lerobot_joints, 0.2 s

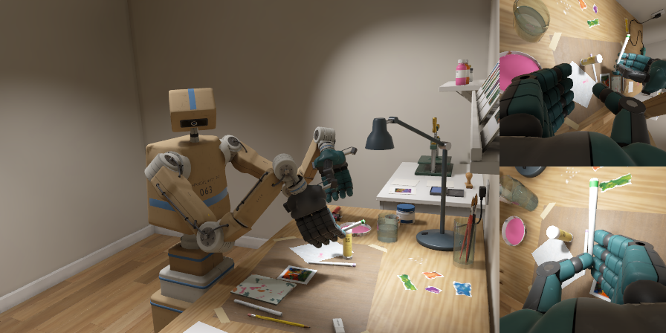R joints 54 25 94 45 -109 107, 681 -171 133, 39 34 -86, 26 -93 -25, 0, tips 0 6 167, 43 30 184, 14 30 184, -14 30 184, -43 30 184. L joints 53 27 104 64 -102 137, 631 96 195, 36 -62 -70, -7 -76 64, 38, tips 0 33 180, 43 -30 184, 14 -30 184, -14 -30 184, -43 -30 184. Torso joints 334. Camera 1073 -1379 622, -47 86 -20, 88 47 -6
{"right_j1.pos": 54.2, "right_j2.pos": 24.9, "right_j3.pos": 94.2, "right_j4.pos": 44.6, "right_j5.pos": -108.5, "right_j6.pos": 106.9, "right_grip.pos": 0, "right_thumb_x.pos": 0.0, "right_thumb_y.pos": 5.9, "right_thumb_z.pos": 167.2, "right_index_x.pos": 42.7, "right_index_y.pos": 30.1, "right_index_z.pos": 183.8, "right_middle_x.pos": 14.2, "right_middle_y.pos": 30.1, "right_middle_z.pos": 183.8, "right_ring_x.pos": -14.2, "right_ring_y.pos": 30.2, "right_ring_z.pos": 183.9, "right_little_x.pos": -42.7, "right_little_y.pos": 30.1, "right_little_z.pos": 183.8, "left_j1.pos": 52.5, "left_j2.pos": 26.9, "left_j3.pos": 103.8, "left_j4.pos": 63.7, "left_j5.pos": -101.6, "left_j6.pos": 137.4, "left_grip.pos": 24, "left_thumb_x.pos": 0.0, "left_thumb_y.pos": 33.3, "left_thumb_z.pos": 180.3, "left_index_x.pos": 42.7, "left_index_y.pos": -30.3, "left_index_z.pos": 183.7, "left_middle_x.pos": 14.2, "left_middle_y.pos": -30.3, "left_middle_z.pos": 183.7, "left_ring_x.pos": -14.2, "left_ring_y.pos": -30.3, "left_ring_z.pos": 183.7, "left_little_x.pos": -42.7, "left_little_y.pos": -30.3, "left_little_z.pos": 183.7, "t1.pos": 333.9}

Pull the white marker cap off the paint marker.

{"right_j1.pos": 53.8, "right_j2.pos": 26.8, "right_j3.pos": 96.2, "right_j4.pos": 60.1, "right_j5.pos": -106.9, "right_j6.pos": 112.6, "right_grip.pos": 0, "right_thumb_x.pos": 0.0, "right_thumb_y.pos": 11.7, "right_thumb_z.pos": 163.2, "right_index_x.pos": 42.7, "right_index_y.pos": 25.2, "right_index_z.pos": 182.8, "right_middle_x.pos": 14.2, "right_middle_y.pos": 25.2, "right_middle_z.pos": 182.8, "right_ring_x.pos": -14.2, "right_ring_y.pos": 25.2, "right_ring_z.pos": 182.8, "right_little_x.pos": -42.7, "right_little_y.pos": 25.2, "right_little_z.pos": 182.8, "left_j1.pos": 56.0, "left_j2.pos": 22.7, "left_j3.pos": 100.7, "left_j4.pos": 59.6, "left_j5.pos": -101.4, "left_j6.pos": 137.2, "left_grip.pos": 24, "left_thumb_x.pos": 0.0, "left_thumb_y.pos": 33.8, "left_thumb_z.pos": 180.5, "left_index_x.pos": 42.7, "left_index_y.pos": -30.1, "left_index_z.pos": 184.0, "left_middle_x.pos": 14.2, "left_middle_y.pos": -30.1, "left_middle_z.pos": 184.0, "left_ring_x.pos": -14.2, "left_ring_y.pos": -30.1, "left_ring_z.pos": 184.0, "left_little_x.pos": -42.7, "left_little_y.pos": -30.1, "left_little_z.pos": 184.0, "t1.pos": 333.9}
